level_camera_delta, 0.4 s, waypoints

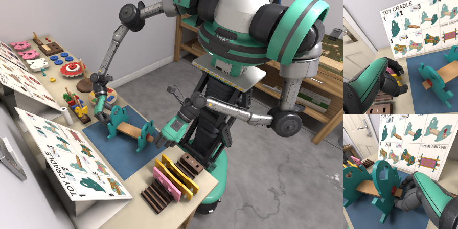R -233 702 613, 63 71 -32, -45 0 -90, 20, tips 15 22 124, 15 72 125, 7 43 74, -10 40 66, -21 39 59. L -4 628 466, -31 94 14, 52 4 85, 32, tips 15 -21 124, 24 -69 125, 6 -69 125, -10 -40 66, -21 -39 59. Base. Camera 747, 4 72 70, 100 -6 0

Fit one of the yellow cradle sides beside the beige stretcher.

R500500500500500500499t500500500i500499500m500500500r500500500l500500499 L520500460489510490485t500490500i500506500m500506500r500500499l500500500 B500500501
